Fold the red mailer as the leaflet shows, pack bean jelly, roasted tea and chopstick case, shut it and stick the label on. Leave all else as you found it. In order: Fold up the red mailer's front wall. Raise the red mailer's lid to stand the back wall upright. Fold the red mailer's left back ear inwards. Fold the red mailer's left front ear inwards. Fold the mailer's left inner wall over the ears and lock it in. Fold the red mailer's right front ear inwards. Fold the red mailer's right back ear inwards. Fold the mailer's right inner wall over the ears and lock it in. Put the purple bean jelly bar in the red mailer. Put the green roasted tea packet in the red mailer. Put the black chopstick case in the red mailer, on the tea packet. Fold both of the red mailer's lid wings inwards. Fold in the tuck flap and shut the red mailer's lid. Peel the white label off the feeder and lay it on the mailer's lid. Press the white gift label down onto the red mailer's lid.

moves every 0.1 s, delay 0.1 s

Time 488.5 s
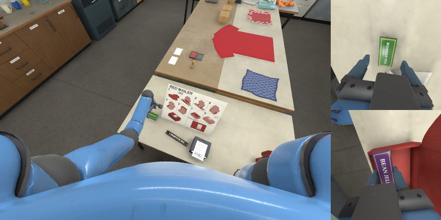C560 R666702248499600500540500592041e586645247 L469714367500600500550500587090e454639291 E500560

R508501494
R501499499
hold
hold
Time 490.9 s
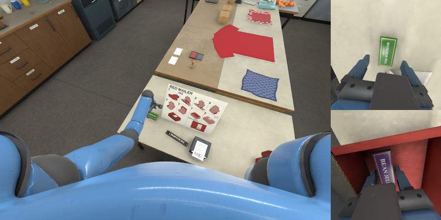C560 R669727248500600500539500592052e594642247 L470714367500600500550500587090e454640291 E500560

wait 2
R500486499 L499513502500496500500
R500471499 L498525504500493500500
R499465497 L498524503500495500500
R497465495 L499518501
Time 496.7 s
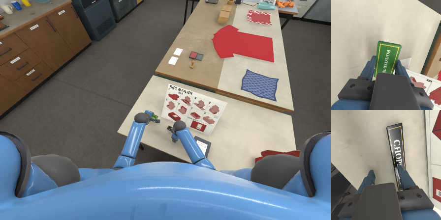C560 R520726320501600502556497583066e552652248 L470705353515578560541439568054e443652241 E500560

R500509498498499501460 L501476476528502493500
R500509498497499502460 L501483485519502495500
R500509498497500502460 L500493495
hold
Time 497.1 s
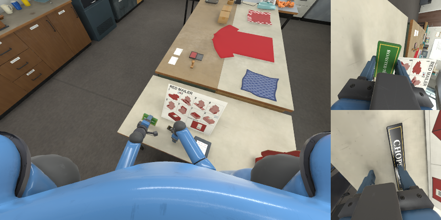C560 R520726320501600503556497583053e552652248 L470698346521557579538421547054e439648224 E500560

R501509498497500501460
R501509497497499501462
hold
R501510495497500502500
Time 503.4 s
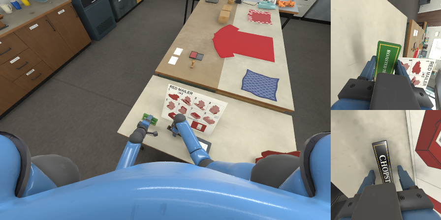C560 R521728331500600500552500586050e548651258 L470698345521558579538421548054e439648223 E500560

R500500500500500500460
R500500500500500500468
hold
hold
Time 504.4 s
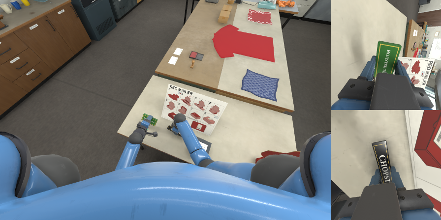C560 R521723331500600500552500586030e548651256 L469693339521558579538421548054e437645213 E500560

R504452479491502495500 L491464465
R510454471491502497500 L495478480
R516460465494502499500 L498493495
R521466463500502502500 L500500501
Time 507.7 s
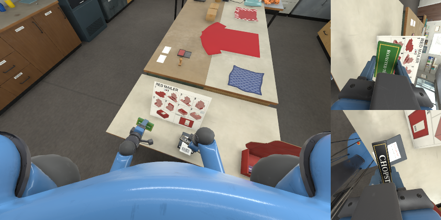C560 R539681294498600508558494581030e564646215 L466681328521558579538421548054e437641204 E500560

B486461484
B485459484
B484458484
B484456483
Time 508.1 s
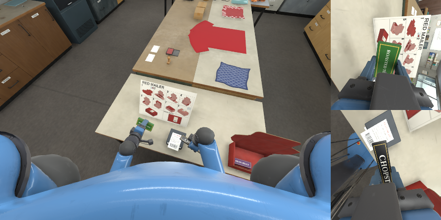C560 R539681294498600508558495581030e564646215 L465681328521558579538421548054e437641203 E500560

B484454482
B483453481
B482452481
B482452481
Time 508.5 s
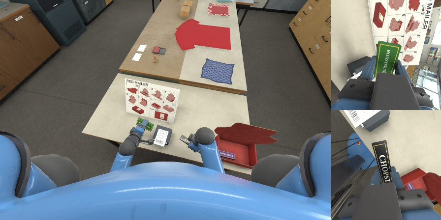C560 R539681294498600508558494581030e564646215 L466681328521558579538421548054e437641203 E500560

B483452481
B483452481
B482452481
B482453481
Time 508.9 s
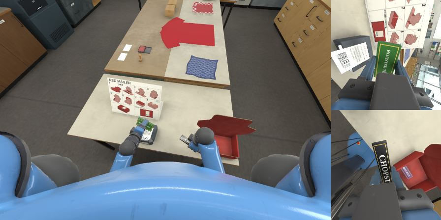C560 R539681294498600508558494581030e564646215 L465681328521558579538421548054e437641203 E500560

B484454482
B484455483
B484457483
B485458483
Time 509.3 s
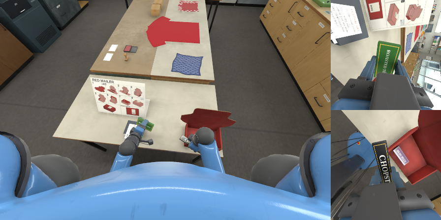C560 R538681294498600508558495581030e563646215 L465681328521558579538421548054e436641203 E500560

B486461484
B486463486
B487465487
B489467487
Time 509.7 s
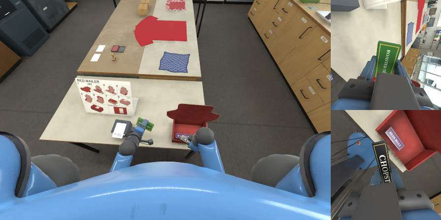C560 R538681294498600508558495581030e563646215 L465681328521558579538421548054e436641204 E500560

B490471488
B491474490
B492478491
B493481492
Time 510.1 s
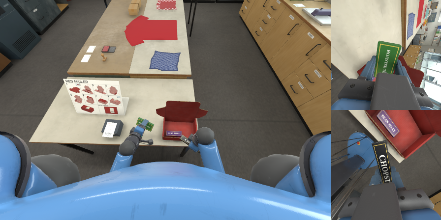C560 R538681294498600508558495581030e561646216 L465681328521558579538421548054e435641204 E500560

B494484494
B496487496
B497491497
B498496498
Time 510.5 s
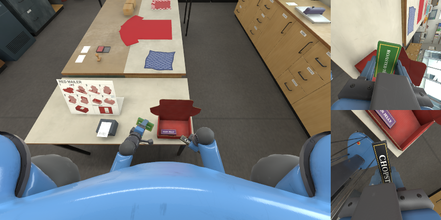C560 R538681295498600508558494581030e561646216 L465681328521557579538421548054e434641204 E500560

B500496499
B503487499
B505474499
B506466498
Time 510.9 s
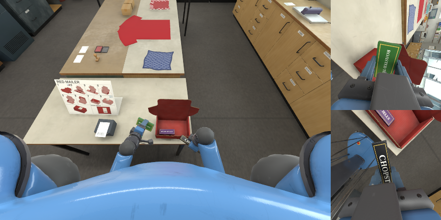C560 R540680295499600508558494581030e566646217 L467681328522557579537420548054e439641205 E500560

B506466498
B504475498
B502489499
hold
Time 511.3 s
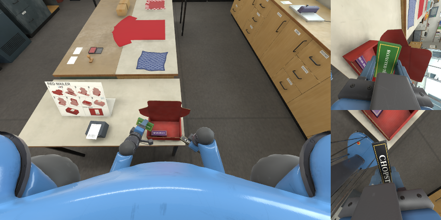C560 R536681294496600508558495581030e556646215 L463680328520558579539421548054e430641203 E500560

hold
hold
hold
hold
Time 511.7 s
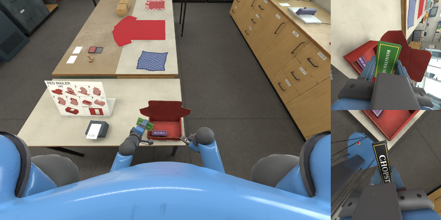C560 R540680295499600508558494581030e564646217 L467681328522557579537420548054e438641204 E500560

hold
hold
hold
hold
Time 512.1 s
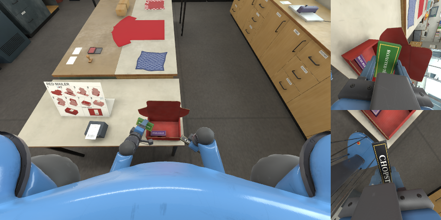C560 R538681294497600508558495581030e559646216 L465681328521558579538421548054e433641204 E500560

L516512506486497498500 B500500500
L538523513473493497500
L548526516468489499500
L550527515466486501500
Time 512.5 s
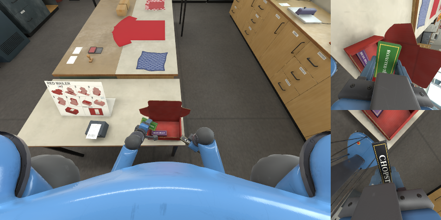C560 R539681295498600509558494581030e562646217 L476687332518576563531435569054e436649227 E500560

L548526513467485502500
L545523511468485503500
L542520509469486503500
L538517508473487503500
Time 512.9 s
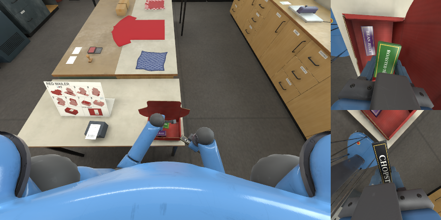C560 R539681294498600508558494581030e561646216 L497699337504598521513478597054e454650261 E500560

L525510505483491502500
L510503502493497501500
L501500500499500500500
hold
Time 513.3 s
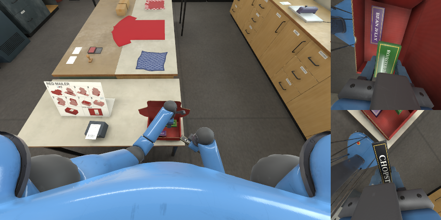C560 R538681294498600508558495581030e560646216 L505703339500600500503500600054e461646272 E500560

hold
hold
hold
hold
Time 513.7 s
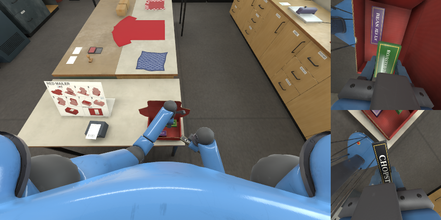C560 R539681294498600508558494581030e561646216 L506703339500600500503500600054e462646272 E500560

hold
L500500501
hold
hold
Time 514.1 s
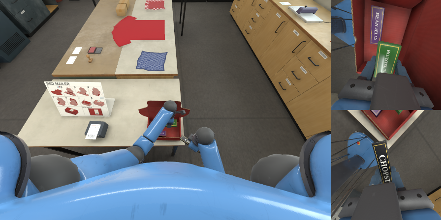C560 R539681294498600508558494581030e561646216 L505703339500600500503500600054e462646272 E500560

hold
L500515500
L500531500
L500535500
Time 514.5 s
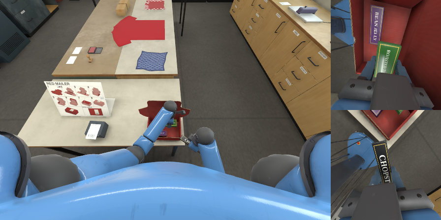C560 R539681294498600508558494581030e561646216 L505708339500600500503500600054e462646273 E500560

L500533500
L499531499
L499526500500499500500
L500519500
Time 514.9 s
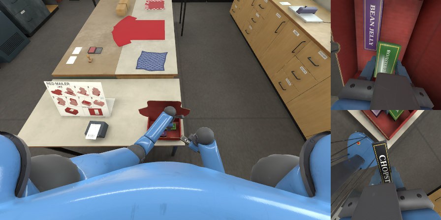C560 R539681294498600508558494581030e561646216 L505723339500600500503500600054e463645275 E500560

L500515499501500499511
L499513499
hold
hold
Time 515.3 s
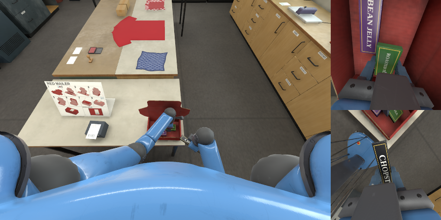C560 R539681295498600509558494581030e561646217 L505727340500600499502501600064e464645276 E500560

hold
hold
hold
hold
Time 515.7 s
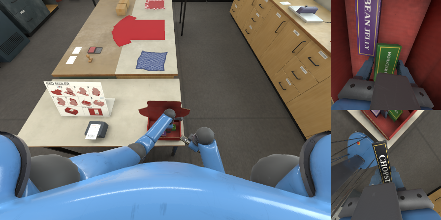C560 R539681294498600508558495581030e561646216 L505727339500600500502500600066e463645275 E500560

hold
L500500501500500500460
L500500502500500500460
L500500503500500500460
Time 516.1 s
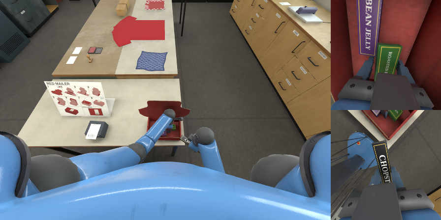C560 R539681294498600508558494581030e561646216 L505727339500600500502500600066e464645275 E500560

L500499503
hold
L501499502500500500506
hold
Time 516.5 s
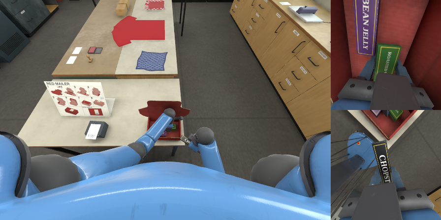C560 R539681294498600508558494581030e561646216 L505727341500600500502500600062e464644277 E500560

L500500501
hold
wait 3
L500500499
L499500499
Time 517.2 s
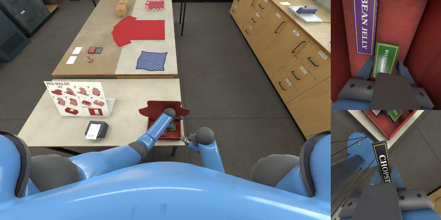C560 R539681294498600508558494581030e561646216 L505727341500600500502500600063e464644277 E500560

L499500499
hold
hold
R498504515504488505500 L500485499
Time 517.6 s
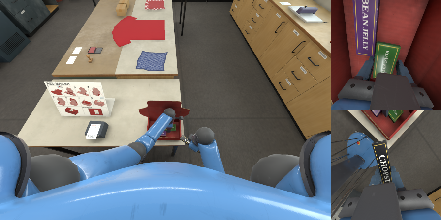C560 R539681294498600508558494581030e561646216 L505727341500600500502500600063e464644276 E500560

R495509532508476510500 L500471498
R491516540509475510500 L500466495
R488521542508478507500 L499466492
R490514538505478506500 L500465490
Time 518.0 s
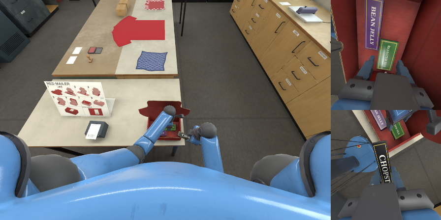C560 R535688311480597515527490596030e555649224 L505713339501600501502499600063e461646272 E500560

R492505532501479505500 L497466488501499500500
R484510531496486500500 L480476482507495496500
R473519533494494494500 L462487475514491492500
R463520532494497491500 L451492471516489492500
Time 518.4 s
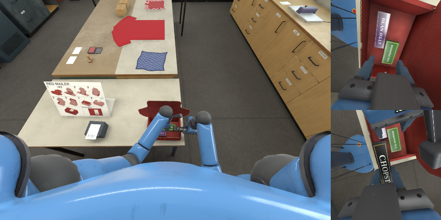C560 R527694325477597506506495600030e552652244 L496702330506599512495488599063e450651255 E500560

R458518528495499490500 L446494471516489492500
R457515523497500490500 L446495471515489493500
R457511519499499490500 L449495472515489494500
R458508515500499491500 L454494474514490495500
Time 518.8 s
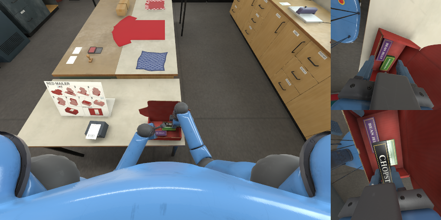C560 R509701336493600500503500600030e545650263 L474700318513592536476468592063e436648224 E500560

R461505511500499493500 L459494476512490496500
R475502505500500496500 L474497484508493498500
R491500502
R500500501500500500500 L499500500
